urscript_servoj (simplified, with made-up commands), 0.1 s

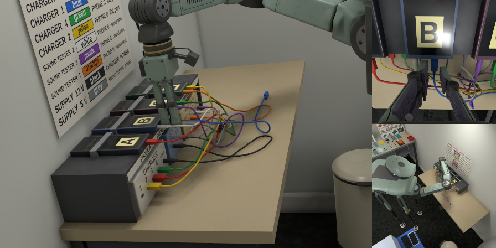R joints -9 107 -82 102 108 -94 66, 454 432 934, 0 0 -100, 72 -70 0, 19. Torso joints 619. Base. Camera -564 892 1360, 83 -40 -38, -49 -86 -17
servoj([-0.1577, 1.8634, -1.4374, 1.7723, 1.8876, -1.6404, 1.1581])
rq_move(214)
set_torso([0.619])
set_base([0.000, 0.000, 0.0000])

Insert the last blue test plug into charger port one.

servoj([-0.1372, 1.8776, -1.4140, 1.7886, 1.9081, -1.6531, 1.1876])
rq_move(165)
set_base([0.000, 0.000, 0.0001])
